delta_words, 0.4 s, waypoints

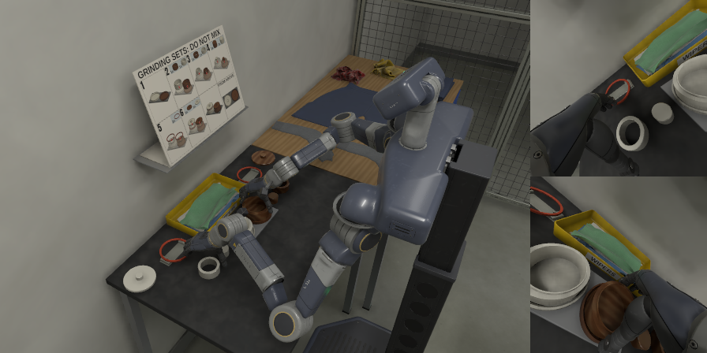R -30 1120 1220, 0 100 1, -87 0 50, 96, tips 15 -18 120, 21 105 124, 5 108 124, -13 103 122, -28 98 106. L -179 1100 951, 0 100 0, 87 0 -49, 96, tips 15 17 120, 21 -111 121, 4 -111 123, -12 -112 119, -28 -108 99. Base. Camera 1170, 0 63 78, 100 -1 0

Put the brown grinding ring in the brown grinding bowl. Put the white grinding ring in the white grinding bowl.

R right 5 up 29 away 6t501501501i500506497m499503498r500508497l500508495 L right 0 tipaway 0t500501500i500500500m500500500r500500500l500499500 B500500500
